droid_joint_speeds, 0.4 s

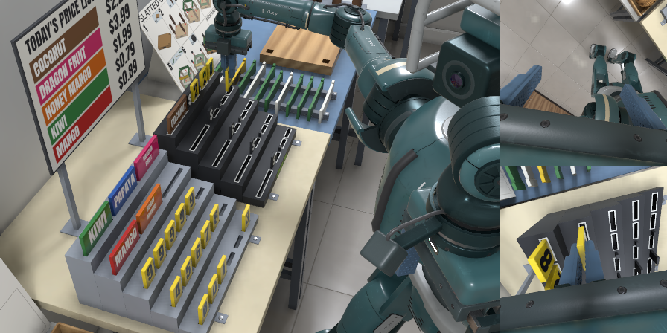R joints 110 99 -103 73 -95 96 -86, 282 -688 185, 0 0 -100, -86 51 0, 7. L joints 13 143 21 96 -30 111 -158, 269 318 543, 0 0 -100, 0 -100 0, 110. Torso joints 426. Base. Camera 516 598 1025, -17 -73 -67, -98 21 1

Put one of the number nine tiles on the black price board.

[-0.03, 0.01, -0.03, 0.01, 0.02, -0.06, 0.00, 1.00, 0.00, 0.00, 0.00, 0.00, 0.00, 0.00, 0.00, 0.00, 0.000, 0.000, 0.000, 0.000]
